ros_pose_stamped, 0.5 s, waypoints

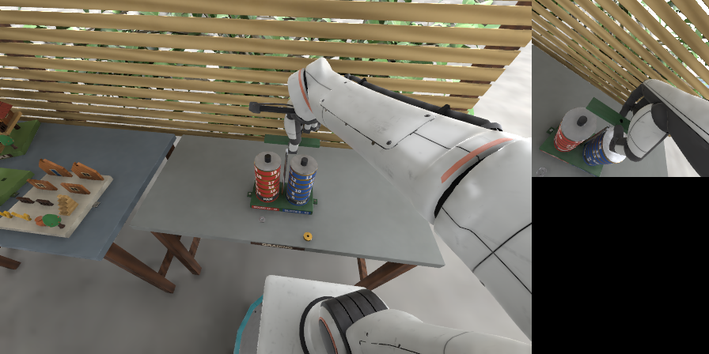R 519 144 300, 5 0 -100, 100 -1 5, 11, tips 24 44 154, 25 88 156, 9 64 89, -14 60 79, -31 59 72. Base. Camera 16 166 736, 63 8 -77, 12 -99 0
pose: {position: {x: 0.5187, y: 0.1443, z: 0.3003}, orientation: {x: 0.710, y: 0.704, z: 0.020, w: 0.017}}
gripper: {position: 0.0107}
thumb: {thumb_x: 0.0245, thumb_y: 0.0437, thumb_z: 0.1541}
index: {index_x: 0.0250, index_y: 0.0875, index_z: 0.1560}
middle: {middle_x: 0.0091, middle_y: 0.0638, middle_z: 0.0888}
ring: {ring_x: -0.0140, ring_y: 0.0600, ring_z: 0.0793}
little: {little_x: -0.0311, little_y: 0.0595, little_z: 0.0720}
base: {forward: 0.0000, left: 0.0000, turn_left: 0.000}

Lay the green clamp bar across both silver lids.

pose: {position: {x: 0.5088, y: 0.1547, z: 0.2918}, orientation: {x: 0.710, y: 0.704, z: 0.020, w: 0.017}}
gripper: {position: 0.0000}
thumb: {thumb_x: 0.0253, thumb_y: 0.0518, thumb_z: 0.1509}
index: {index_x: 0.0259, index_y: 0.0796, index_z: 0.1523}
ring: {ring_x: -0.0142, ring_y: 0.0604, ring_z: 0.0791}
little: {little_x: -0.0306, little_y: 0.0594, little_z: 0.0719}
base: {forward: -0.0001, left: 0.0002, turn_left: 0.000}
